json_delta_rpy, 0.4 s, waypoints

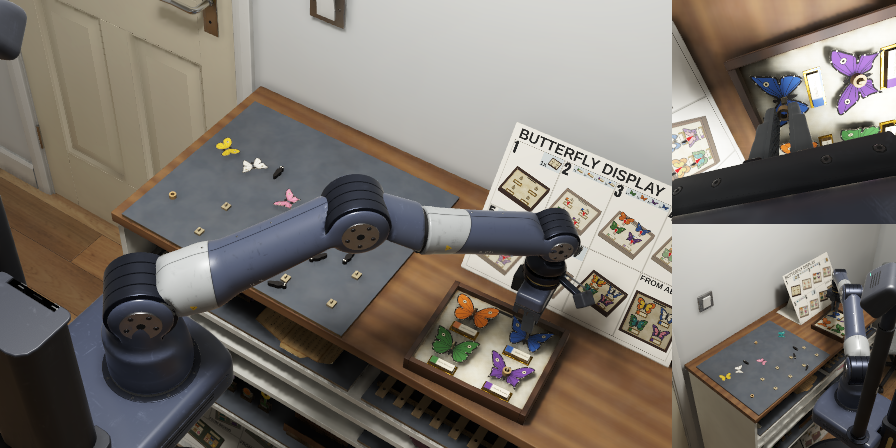R 502 -492 70, 0 0 -100, -100 -6 0, 13. Base. Camera -619 -777 1443, 59 37 -72, 55 -83 3

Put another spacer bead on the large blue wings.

{"arm": {"position": {"x": -1.0, "y": -2.7, "z": -7.2}, "rotation": {"roll": -0.2, "pitch": 0.0, "yaw": 0.0}, "grip": 0.00}}
